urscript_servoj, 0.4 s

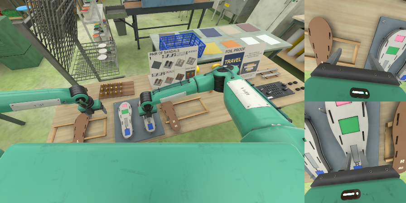R joints 76 13 -111 104 70 -71 83, 428 31 850, 0 0 -100, 24 -97 0, 28. L joints 92 70 -123 123 -108 63 -110, 424 359 901, 0 0 -100, 23 -97 0, 86. Torso joints 728. Base. Head 0 57. Camera 126 2 1505, 55 0 -84, 0 -100 0
servoj([1.3246, 0.2197, -1.9303, 1.8187, 1.2158, -1.2426, 1.4570]) # right
rq_move(190) # right
servoj([1.6072, 1.2220, -2.1545, 2.1389, -1.8829, 1.1072, -1.9186]) # left
rq_move(55) # left
set_torso([0.728])
set_base([0.000, 0.000, 0.0000])
set_head([-0.0005, 0.9906])

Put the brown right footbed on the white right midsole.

servoj([1.4061, 0.3086, -1.8987, 1.9381, 1.2754, -1.2806, 1.4528]) # right
rq_move(146) # right
servoj([1.6066, 1.2203, -2.1546, 2.1395, -1.8842, 1.1075, -1.9159]) # left
